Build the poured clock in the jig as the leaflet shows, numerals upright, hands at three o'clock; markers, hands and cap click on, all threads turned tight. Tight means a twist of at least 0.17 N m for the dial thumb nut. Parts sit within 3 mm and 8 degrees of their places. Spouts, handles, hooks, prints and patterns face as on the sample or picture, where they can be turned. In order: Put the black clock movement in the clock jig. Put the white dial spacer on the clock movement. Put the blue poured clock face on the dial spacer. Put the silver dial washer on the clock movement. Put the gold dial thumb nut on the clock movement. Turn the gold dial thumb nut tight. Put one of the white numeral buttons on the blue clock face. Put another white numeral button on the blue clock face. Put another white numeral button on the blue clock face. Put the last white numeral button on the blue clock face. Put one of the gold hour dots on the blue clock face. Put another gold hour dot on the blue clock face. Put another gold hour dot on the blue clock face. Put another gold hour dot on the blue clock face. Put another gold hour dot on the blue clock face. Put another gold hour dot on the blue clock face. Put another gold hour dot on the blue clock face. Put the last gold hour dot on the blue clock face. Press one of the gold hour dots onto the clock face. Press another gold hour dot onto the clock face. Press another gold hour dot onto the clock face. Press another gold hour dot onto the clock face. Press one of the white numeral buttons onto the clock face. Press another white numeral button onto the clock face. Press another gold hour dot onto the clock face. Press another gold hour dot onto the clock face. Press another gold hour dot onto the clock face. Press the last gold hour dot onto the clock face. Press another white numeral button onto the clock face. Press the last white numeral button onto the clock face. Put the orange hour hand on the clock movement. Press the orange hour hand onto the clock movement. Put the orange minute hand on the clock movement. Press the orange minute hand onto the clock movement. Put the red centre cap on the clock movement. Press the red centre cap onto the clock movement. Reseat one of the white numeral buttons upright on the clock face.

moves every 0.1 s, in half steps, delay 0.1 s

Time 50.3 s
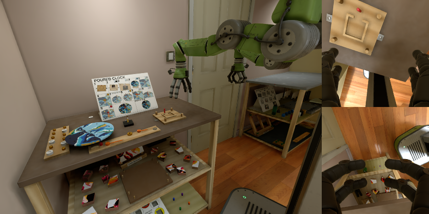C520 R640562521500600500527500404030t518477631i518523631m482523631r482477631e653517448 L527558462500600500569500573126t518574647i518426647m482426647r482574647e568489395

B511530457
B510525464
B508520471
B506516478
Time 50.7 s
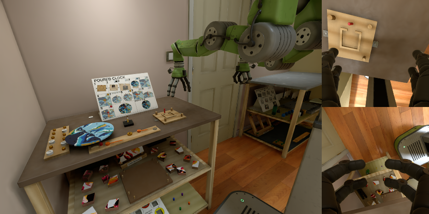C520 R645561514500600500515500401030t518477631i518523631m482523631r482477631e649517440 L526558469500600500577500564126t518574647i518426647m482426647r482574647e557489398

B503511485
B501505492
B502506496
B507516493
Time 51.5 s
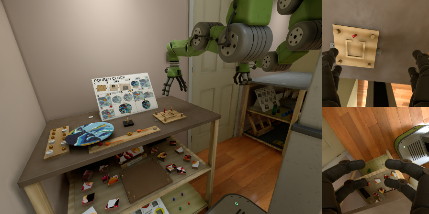C520 R642562508499600500508500400030t518477631i518523631m482523631r482477631e637517432 L520558472499600500582500557126t518574647i518426647m482426647r482574647e542489399

L500500498 B519544481
B514532485
B507517491
hold
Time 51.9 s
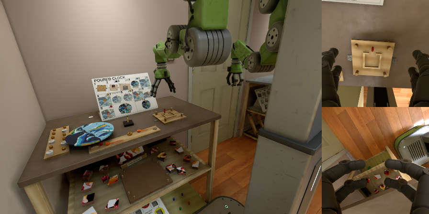C520 R625561501501600500502500400030t518477631i518523631m482523631r482477631e620517427 L501559473501600500585499552126t518574647i518426647m482426647r482574647e524489399

hold
hold
hold
hold
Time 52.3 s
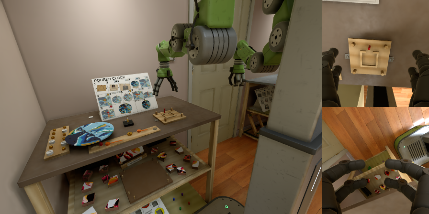C520 R629562501499600500501500400030t518477631i518523631m482523631r482477631e620517426 L505558473500600500585501552126t518574647i518426647m482426647r482574647e523489399

hold
hold
hold
hold
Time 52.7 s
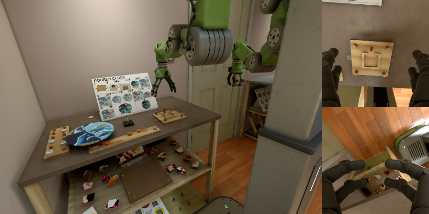C520 R626562501500600500501500400030t518477631i518523631m482523631r482477631e619517427 L502559473500600500585500552126t518574647i518426647m482426647r482574647e523489399

hold
L486500490502500502500t500494500i500506500m500506500r500494500e497510492
L469504482505498503500t500489500i500511500m500511500r500489500
L462506477505498503500t500488500i500512500m500512500r500488500
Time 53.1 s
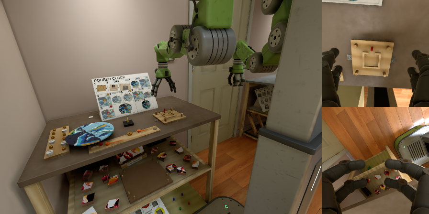C520 R627562501499600500501500400030t518477631i518523631m482523631r482477631e620517426 L501559472499600501585500552125t518571647i518429647m482429647r482571647e523490398

L458504476507498503500t500491500i500511500m500511500r500489500
L460506474507498505500t500493500i500511500m500511500r500489500
L460506474507498505500t500495500i500511500m500511500r500489500
L460506474505498505500t500495500i500511500m500511500r500489500
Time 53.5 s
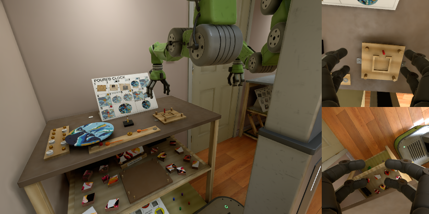C520 R627562501500600500501500400030t518477631i518523631m482523631r482477631e620518427 L492560467496600505584500554099t518558647i518444647m482444647r482556647e522493393

L460506476505498503500t500494500i500511499m500511499r500489499
L460506476507498503500t500493499i500511494m500511494r500489494
L458506474507498505500t500492500i500512490m500512490r500488490
L460506474507498505500t500491499i500513485m500513485r500487485
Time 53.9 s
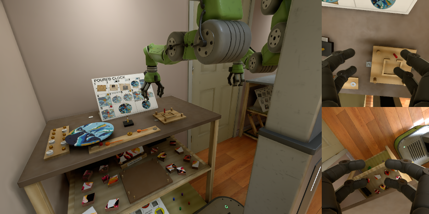C520 R627562501500600500501500400030t518477631i518523631m482523631r482477631e620518427 L483562463494599510584500555077t518551647i518458644m482458644r482542644e521497388

L460506474507498505500t500491496i500511489m500511489r500489489
L460506474505498505500t500491492i500510493m500510493r500490493
L460506474505498505500t500491489i500510498m500510498r500490498
L460506476507498505500t500488488i500506499m500506499r500494499
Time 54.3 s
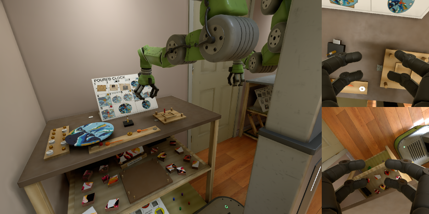C520 R627562501500600500501500400030t518477631i518523631m482523631r482477631e620518427 L474563457490599514583501556051t518539641i518472631m482472631r482528631e520500383

L460506476507498505500t500490492i500505500m500505500r500495500
L458504476507496505500t500492495i500505500m500505500r500495500
L460506474507496503500t500494498
L460506474505498503500t500495499
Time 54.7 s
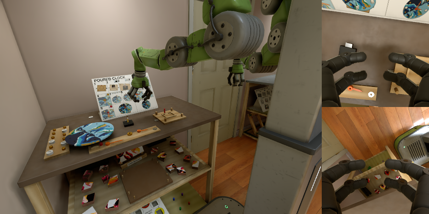C520 R627562501500600500501500400030t518477631i518523631m482523631r482477631e620518427 L465564453487597518582500558032t518527631i518479631m482479631r482521631e520501379

L460506476505498505500t500493500
L460506476507498505500t500497499i500503498m500503498r500497498
L460506474507498505500t500493497i500511494m500511494r500489494
L460506476507498505500t500501500i500501500m500501500r500499500
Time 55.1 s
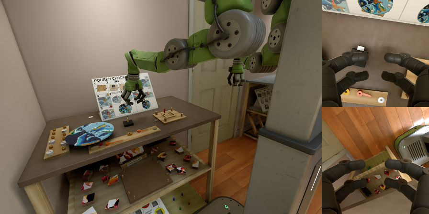C520 R627562501500600500501500400030t518477631i518523631m482523631r482477631e620518427 L456566448484596522581500559023t518521630i518482630m482482630r482518630e519503377

L462510475505498505500t500496499i500506498m500506498r500494498
L468516478505498505500t500501502i500494503m500494503r500506503
L473520484505498503500
L480522487
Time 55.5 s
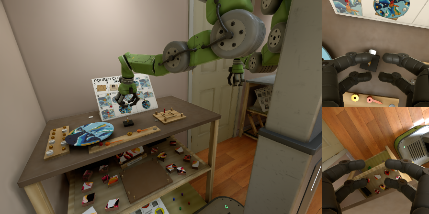C520 R627562501500600500501500400030t518477631i518523631m482523631r482477631e620518427 L449568444481595526580500560016t518518629i518487628m482487628r482513628e518505375

L486522490502500502500
L493524493
L497522494
L497522496500498502500
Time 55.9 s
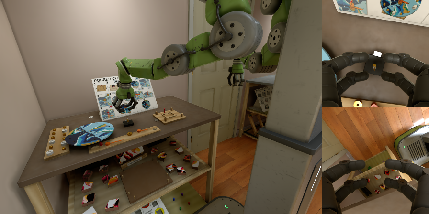C520 R627562501500600500501500400030t518477631i518523631m482523631r482477631e620518427 L445574442480594527580500560022t518520631i518481630m482481630r482519630e517507375

L499520496
L502512498
hold
hold
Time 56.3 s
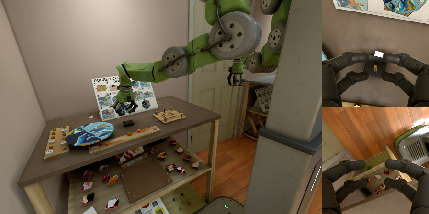C520 R627562501500600500501500400030t518477631i518523631m482523631r482477631e620518427 L445578441479594527579501561022t518520631i518481630m482481630r482519630e517509375

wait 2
L500510500
L500524500
L502528500
L502526500
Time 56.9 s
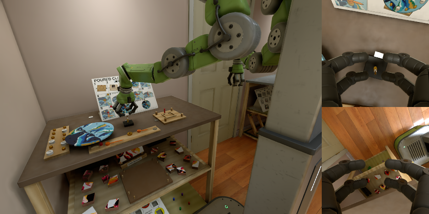C520 R627562501500600500501500400030t518477631i518523631m482523631r482477631e620518427 L445580442479594527579501561022t518520631i518481630m482481630r482519630e516510375

L502524498
L502522498
L502522498
L500520498
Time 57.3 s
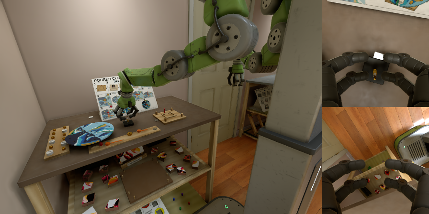C520 R627562501500600500501500400030t518477631i518523631m482523631r482477631e620518427 L445586442479594527579500561022t518520631i518481630m482481630r482519630e516512375

L500512498
hold
hold
L502498498t500496500i500502500m500502500r500498500
Lt500493500i500504500m500504500r500496500
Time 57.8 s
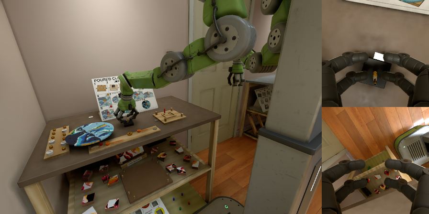C520 R627562501500600500501500400030t518477631i518523631m482523631r482477631e620518427 L445589442479594527579501561022t518520631i518481630m482481630r482519630e515513376

Lt500494500
Lt500496500i500504500m500504500r500496500
Lt500498500i500504500m500504500r500496500
Lt500498500i500504500m500504500r500496500
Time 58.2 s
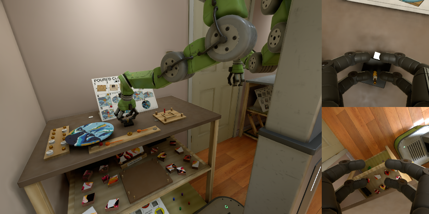C520 R627562501500600500501500400030t518477631i518523631m482523631r482477631e620518427 L445589442479594527579501561012t518513631i518485630m482485630r482515630e516513376

Lt500497500i500504500m500504500r500496500
Lt500497500i500504500m500504500r500496500
Lt500496500i500505500m500505500r500496500
Lt500496500m500500501r500500501
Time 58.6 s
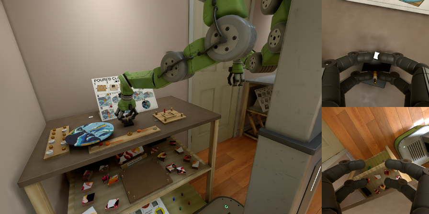C520 R627562501500600500501500400030t518477631i518523631m482523631r482477631e620518427 L445589442479594527579501561005t518510631i518490630m482489630r482511630e516513376

Lt500496500i500505500m500499500r500501500
Lt500501500i500501500m500501499r500499499
L500498498t500497496i500507495m500510494r500490494
L500488498t500500498i500502498m500505498r500495498
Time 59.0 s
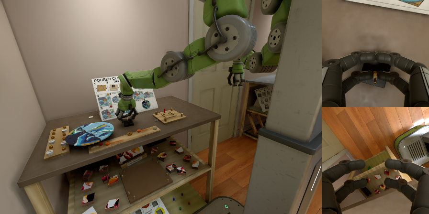C520 R627562501500600500501500400030t518477631i518523631m482523631r482477631e620518427 L445589442479594527579501561000t518507631i518493631m482489631r482511631e516513376

L502474500t500492495i500512492m500515492r500486492
L504456499t500496497i500507496m500510495r500490495
L510444500t500499500i500501500m500503499r500497499
L534450509t500501500i500499500e521494491
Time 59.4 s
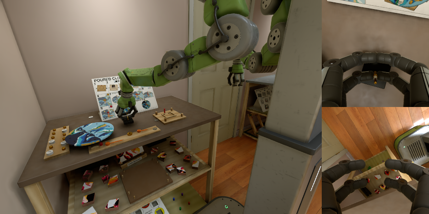C520 R627562501500600500501500400030t518477631i518523631m482523631r482477631e620518427 L446584442479594527579500561000t518506629i518495629m482491630r482509630e516511375

L563468517500498498500
L584484524500496498500
L593494529500494500500t500496498i500505497m500509495r500491495
L597500528500494500500t500488492i500517488m500520486r500480486
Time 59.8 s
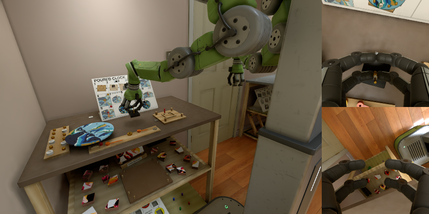C520 R627562501500600500501500400030t518477631i518523631m482523631r482477631e620518427 L457576445478594527578500562000t518508630i518494629m482491631r482510631e523509372

L597500528502496500500t500482486i500526479m500528476r500472476
L597500528502496498500t500486489i500521483m500525480r500475480
L597500528500494498500t500491494i500515489m500520486r500480486
L595500528500494498500t500496496i500510493m500515490r500485490
